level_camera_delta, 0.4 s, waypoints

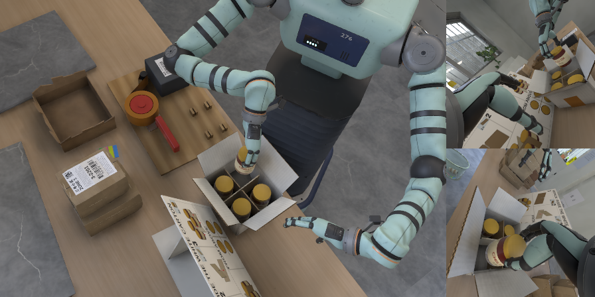R 158 1091 577, -14 99 0, -1 0 -100, 45, tips 15 11 105, 18 70 105, 3 67 105. L 286 1045 344, -39 91 15, 85 42 -32, 81, tips 13 10 103, 18 -89 104, 3 -89 105. Base. Camera 1282, 7 88 48, 100 -8 0

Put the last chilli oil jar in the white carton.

R501527498500500500485t501535490i499477495m501487497 L500500500t500500500i500500500 B500500500
